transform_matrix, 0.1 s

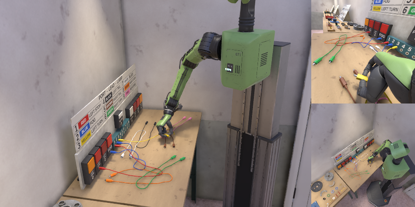R 142 -411 38, 11 41 -90, 98 -18 3, 2, tips 18 33 106, 19 57 108, 7 43 66, -10 41 58. Base. Camera 1173 642 877, -62 -68 -39, -73 68 -4
matrix: 0.151 0.983 0.108 0.142 0.892 -0.183 0.413 -0.411 0.425 0.034 -0.904 0.038; gripper: 0.002; thumb: 0.018 0.033 0.106; index: 0.019 0.057 0.108; middle: 0.007 0.043 0.066; ring: -0.010 0.041 0.058
base: 0.000 0.000 0.000

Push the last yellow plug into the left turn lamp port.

matrix: 0.151 0.983 0.108 0.142 0.892 -0.182 0.413 -0.411 0.426 0.034 -0.904 0.038; gripper: 0.000; thumb: 0.018 0.035 0.105; index: 0.019 0.054 0.106; ring: -0.010 0.041 0.059
base: 0.050 -0.001 -0.034
